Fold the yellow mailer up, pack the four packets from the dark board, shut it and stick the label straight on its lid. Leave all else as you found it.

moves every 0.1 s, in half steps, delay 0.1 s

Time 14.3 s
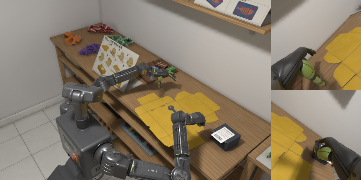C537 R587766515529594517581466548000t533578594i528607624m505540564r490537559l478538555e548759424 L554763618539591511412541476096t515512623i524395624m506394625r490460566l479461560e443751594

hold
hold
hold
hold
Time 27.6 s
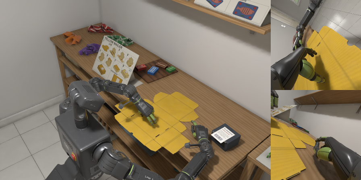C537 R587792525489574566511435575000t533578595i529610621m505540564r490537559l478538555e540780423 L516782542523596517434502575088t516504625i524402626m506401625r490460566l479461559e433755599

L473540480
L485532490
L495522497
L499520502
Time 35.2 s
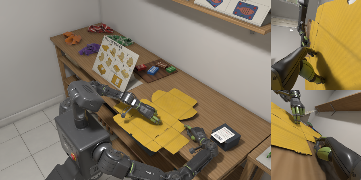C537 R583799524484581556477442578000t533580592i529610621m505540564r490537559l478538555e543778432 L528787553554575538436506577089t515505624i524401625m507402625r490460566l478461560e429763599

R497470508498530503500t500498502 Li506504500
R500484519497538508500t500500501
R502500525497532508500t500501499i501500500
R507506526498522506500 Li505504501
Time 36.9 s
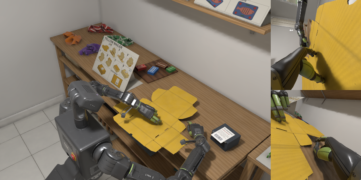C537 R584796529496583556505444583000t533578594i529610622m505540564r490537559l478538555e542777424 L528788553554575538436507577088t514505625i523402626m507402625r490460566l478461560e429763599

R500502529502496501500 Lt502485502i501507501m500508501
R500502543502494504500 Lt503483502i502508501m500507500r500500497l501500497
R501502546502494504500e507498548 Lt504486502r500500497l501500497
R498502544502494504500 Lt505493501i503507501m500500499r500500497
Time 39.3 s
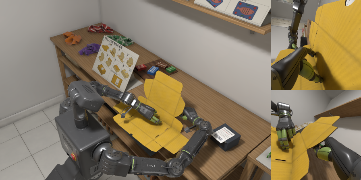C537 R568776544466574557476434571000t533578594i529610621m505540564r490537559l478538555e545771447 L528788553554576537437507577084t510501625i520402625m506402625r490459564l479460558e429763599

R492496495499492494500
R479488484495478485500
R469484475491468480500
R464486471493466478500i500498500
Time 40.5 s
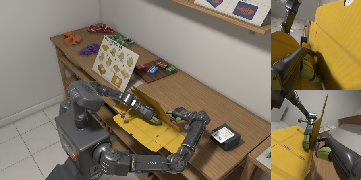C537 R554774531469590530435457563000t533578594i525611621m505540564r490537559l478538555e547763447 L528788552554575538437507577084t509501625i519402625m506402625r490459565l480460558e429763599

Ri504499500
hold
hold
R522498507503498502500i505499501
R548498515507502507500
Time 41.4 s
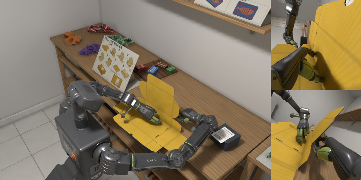C537 R573778533472587541451450572000t533578595i531609621m505540564r490537559l478538555e547763449 L528788553554576537437507577085t510501625i520401625m506402625r490459565l479460559e429763599

R576552435506556502500e494544389
R551550426506554502500i498501500
R522552440506534502500i497501500
R502554463507512500500
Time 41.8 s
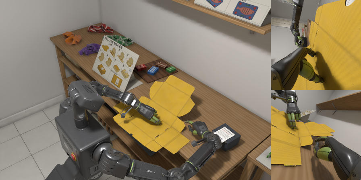C537 R585788520486585551478447582000t533578595i531609621m505540564r490537559l478538555e545770431 L528788553554576537437507577085t510502625i520402625m506402625r490459565l479460559e429763599

R497536486506502502500
R499514497
R499500502500500500500
hold
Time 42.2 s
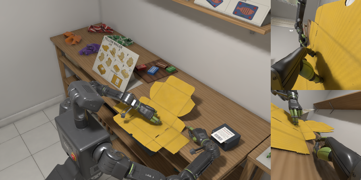C537 R584795517487583555480444580000t533578595i529610621m505540564r490537559l478538555e543775425 L528788553554576537437507577085t510502625i520402625m506402625r490459565l479460559e429763599

hold
R497512508502498501500
R494522517504494501500
R482522527506490502500
R474508529506488502500
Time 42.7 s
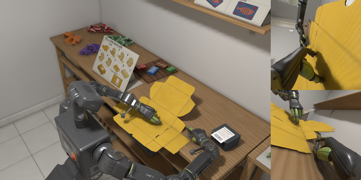C537 R584797519486582555479443579000t533578595i529610621m505540564r490537559l478538555e542777427 L528788553554576537437507577085t510502625i520402625m506402625r490459565l479460559e429763599

R466480509504490501500
R457452489500490500500t499500500
R450438484492488497500e505470463
R445438497487488494500i501502499
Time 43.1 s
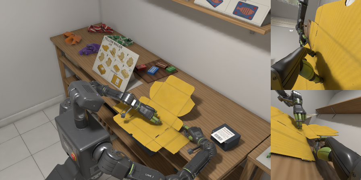C537 R577794521481580556474440576000t533578595i528609622m505540564r490537559l478538555e542778426 L528788553554576537437507577085t510502625i520402625m506402625r490459565l479460559e429763599

R444448513481494492500
R446462524478502493500
R449476534482514495500
R450490539486522496500i501502499
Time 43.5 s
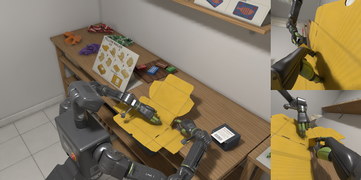C537 R564783523484589543469454583000t532578595i529609622m505540564r490537559l478538555e544769422 L528788553554576537437507577085t510502625i520402625m506402625r490459565l479460559e429763599

R455504543491526496500i500502499
R464516544496528499500
R475526541500524500500
R484528535500520500500e501500506
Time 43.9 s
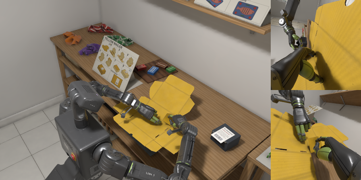C537 R555785532493591540485459590000t532578595i529610621m505540564r490537559l478538555e544768422 L528788553554576538437507577085t510502625i520402625m506402625r490459565l479460559e429763599

R493520522
R501502503
R509478475500490500500i500500501
R518460450498478499500
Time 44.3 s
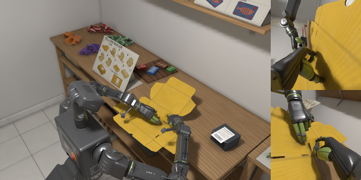C537 R554788535496591540491460591000t532578595i529611620m505540564r490537559l478538555e545768423 L528788553554576538437507577085t510502625i520402625m506402625r490459565l479460559e429763599

R535462432497476498500i500499501
R543470423494478498500i500498500
R532462418491484499500
R512448419491490499500
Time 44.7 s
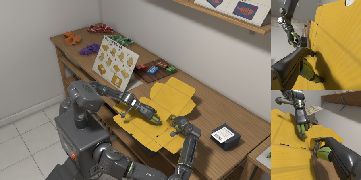C537 R561780519491593536475462589000t532578595i529610622m505540564r490537559l478538555e544764416 L528788553554576538437507577085t510502625i520402625m506402625r490459565l479460559e429763599

R488438430489490498500
R466434447486488496500
R446430462481486492500e502456489
R434426473479486491500
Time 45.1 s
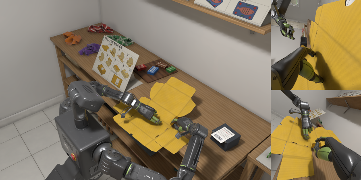C537 R559768506490595529468469590000t532578595i529610621m505540564r490537559l478538555e543759411 L528788553554576537437507577085t510502625i520402625m506402625r490459565l479460559e429763599

R429426477480484494500
R433434482482484495500
R459458490488492497500
R485484497
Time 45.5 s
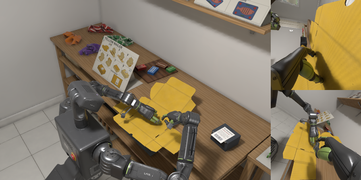C537 R543752500494599514456485588000t532578595i529610621m505540564r490537559l478538555e545749414 L528788553554576538437507577085t510502625i520402625m506402625r490459565l479460559e429763599

hold
R502500501500498500500
hold
hold
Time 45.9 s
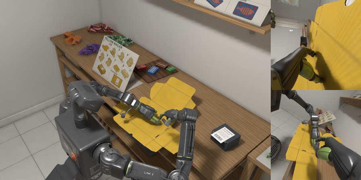C537 R543751499494599513455486588000t532578595i529610621m505540564r490537559l478538555e545749414 L528788553554576538437507577085t510502625i520402625m506402625r490459565l479460559e429763599

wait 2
Rt500499502
Rt499485515i498499501m500498512
Rt494456530i497498502m500510541r500500501l501500501
Rt489428529i496497503m500541558r500502505l501500502
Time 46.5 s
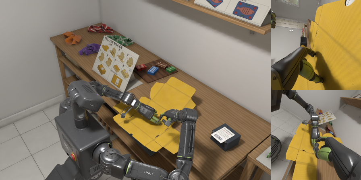C537 R543751499494599513455486588000t532571603i528609622m505538570r490537559l478538555e545749414 L528788553554576538437507577085t510502625i520402625m506402625r490459565l479460559e429763599

Rt486427515i496496502m501565547r500501505l501501504
Rt488449500i498497501m501557522
Rt492474495m501532503
Rm500511499r500501501
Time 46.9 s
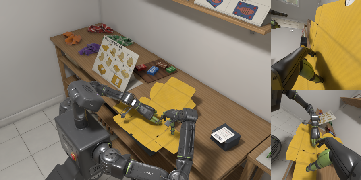C537 R543751499494599513455486588093t517494625i524605624m506600626r490538564l478538558e545749414 L528788553554576538437507577085t510502625i520402625m506402625r490459565l479460559e429763599

Rr500501501l500501501
Rm500502500r500501501
Rr500501501
Rr500501501
hold
R497502508t500505501i500495501m500495500 L493512503499500504500
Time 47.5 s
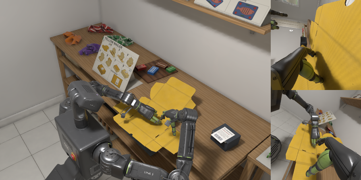C537 R543751499494599513455486588096t515488623i524605624m506607625r490540566l478539560e545749414 L528788553554576538437507577085t510502625i520402625m506402625r490459565l479460559e429763599

R487518549499492494500 L466482509489498510500
R474536591496484488500t500505501i500493501m500495500 L435448519477496514500t505499500i504505501m500504500
R466544611497482483500t500504501m500495500e519502599 L423430541471498507500t503489501i501508501m500508500r500500499l500500499
R466544611497482483500t500508501i500495501m500497500e512502599 L423436560473500501500t501479500i499512501m500514499r500500497l500500497
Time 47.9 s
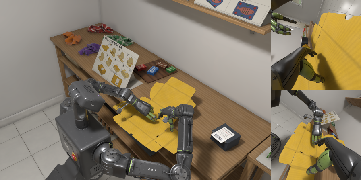C537 R540757512498599510448490585092t515493624i524599625m506601625r490540566l478539560e548750423 L519782555549582530435511575082t514502625i524404626m506404625r490459565l479460559e423760602

R468544608498480484500t500505500m500496500e505504601 L432454582477502492500t500500499i500502500m500501500r500501501l500501501
R470548605498482484500t500507501i500495501m500496500l501500499e499506597 L443470601478504483500t500498500i500503500m500503500r500500501l500500501
R477562583499486487500t501519501i499488501m500489500r500500498l501500498 L453482612480504480500t500509499i501498499m500496500l500500502
R483578556499490490500t500503500i500497500m500495500r500500501l501500500 L464488613480504480500r500500501l500500501
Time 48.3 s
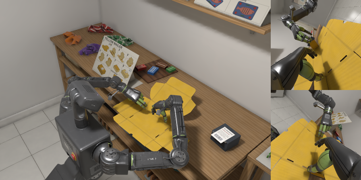C537 R533770537509599508435500576075t515504626i524592626m506594625r490540565l479539559e549752449 L505773577557581512439532573067t515493625i524411626m506411625r490460565l479461559e393758604

R492588526i500499499m500496500r500500501 L494508597485510486500
R498586506t500497499i500501499m500497500r500500501 L525530579491516492500i500499500
R502570497t500508500i500496500m500493500r500500497l500500498 L553546561493518496500
R502548497t500501500i500499500m500498500r500500499l500499500 L565550547497518498500
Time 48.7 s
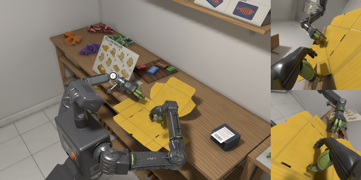C537 R532786541511599508434501575069t515505625i524590625m506589625r490540566l479539559e548759450 L507777594564577500448543574073t515497624i524410625m506409625r490460566l479461559e392763603

R499524497t500496499i500502500m500503500r500500501l500500501 L555536500499512497500e563522496
Rt500493499 L535512454
Ri500505500 L507482449501500503500t500493500i500504500m500504500r500500499
L485462461498498506500t502481500i499508500m500508499r500500497l500500498
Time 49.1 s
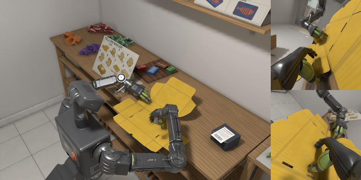C537 R532790541510599510434499575070t515504624i523587625m506590625r490540566l479539560e547762448 L517783592565576495454544577077t513501624i524409625m506409625r490460566l479461559e405769602

Ri501506500 L484454463502494511500t503466498i499514500m500514498l501500497
Ri501507500 L492458454508492517500t503467496i499514500m500514498r500500497
Ri501508499 L505466448515490522500t502484498i500507500m500506500r500500497l501499497
L519474445518490524500t499518501i501495500m500495502r500500502l500500502
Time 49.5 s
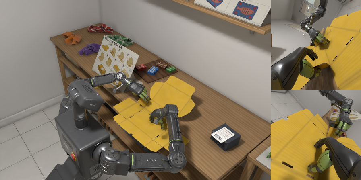C537 R533790541510599510434499575071t515503624i523588626m506591625r490540566l479539560e547762448 L515774583555584502445534576028t516468622i523425625m506425623r491460562l479461556e405760604

Ri501508499 L531484449519488526500t499527502r499499503l500500502
L538496453519484526500t499527501l500501503e572446497
R498510499i502508500e501496503 L542504461514486523500t500516499r500500502l500500502e573458490
L542510468508490517500
